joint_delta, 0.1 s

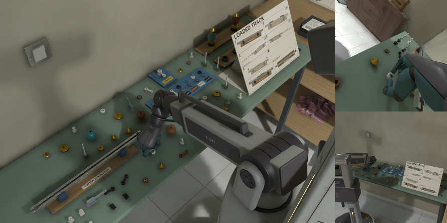R joints 32 69 54 35 -85 -117, 480 -153 22, -1 1 -100, 23 97 0, 3, tips 18 31 104, 18 64 105, 7 34 80, -9 30 72, -18 31 64. Torso joints 693. Base. Camera 94 598 1203, 26 -62 -74, -92 -39 0

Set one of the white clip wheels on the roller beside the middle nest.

R516523502501477513497t499502499i500498499m500500500r500500499l501500501 B500500500
